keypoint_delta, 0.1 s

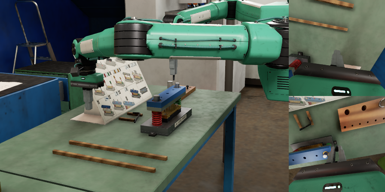R 116 337 1622, 0 100 1, 46 -1 89, 12. L -210 392 1320, 0 100 -1, -90 0 44, 0. Base. Camera 513, -1 26 96, 100 3 0

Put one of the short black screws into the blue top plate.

R484494445511500505490501489 L500500500496499502504499498 B500500500
